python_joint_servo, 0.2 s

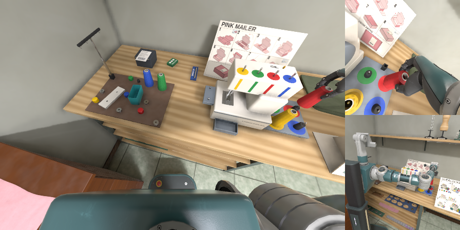R joints 111 96 -102 80 83 -61 5, 454 -639 175, 0 0 -100, 94 -34 0, 36, tips 16 19 125, 24 71 125, 7 70 126, -10 43 56, -22 41 51. Torso joints 636. Base. Head 0 59. Camera 120 -7 542, 52 0 -86, 0 -100 0
arm.servo_j([1.946, 1.668, -1.788, 1.391, 1.452, -1.067, 0.083])
arm.gripper.move(0.036)
arm.move_thumb(0.016, 0.019, 0.125)
arm.move_index(0.024, 0.071, 0.125)
arm.move_middle(0.007, 0.070, 0.126)
arm.move_ring(-0.010, 0.043, 0.056)
arm.move_little(-0.022, 0.041, 0.051)
torso.move(0.636)
base.move(0.000, 0.000, 0.000)
head.move(-0.001, 1.027)

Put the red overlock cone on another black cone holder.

arm.servo_j([1.924, 1.655, -1.809, 1.366, 1.468, -1.020, 0.075])
arm.gripper.move(0.022)
arm.move_thumb(0.017, 0.035, 0.122)
arm.move_index(0.023, 0.062, 0.124)
arm.move_middle(0.006, 0.063, 0.124)
